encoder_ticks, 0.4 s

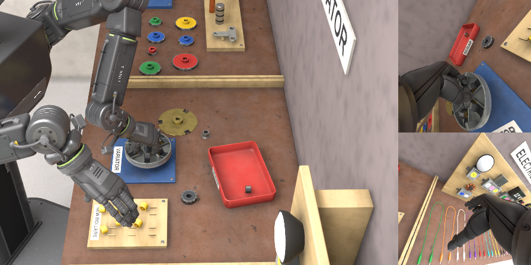R joints 141 54 -121 90 99 -71 32, 561 -308 341, 0 0 -100, 100 0 0, 81, tips 13 -10 103, 18 89 104, 3 90 105, -11 90 102, -24 88 86. L joints 126 2 -134 117 86 -74 124, 436 74 73, -12 26 -96, -91 -41 0, 12, tips 12 -23 104, 13 -57 106, 6 -37 62, -8 -34 55, -18 -33 50. Torso joints 633. Base. Camera 979 -905 1235, -27 66 -70, 92 39 1
3656,2659,674,3070,3173,1238,2416,81,13,-10,103,18,89,104,3,90,105,-11,90,102,-24,88,86,3485,2072,525,3383,3023,1211,3463,12,12,-23,104,13,-57,106,6,-37,62,-8,-34,55,-18,-33,50,633,0,0,2048

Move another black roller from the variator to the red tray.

3656,2659,675,3070,3173,1238,2416,81,13,-10,103,18,89,104,3,90,105,-11,90,102,-24,88,86,3474,2067,520,3382,3014,1214,3472,10,13,-23,104,12,-54,106,6,-37,62,-9,-34,55,-17,-33,49,633,0,0,2048
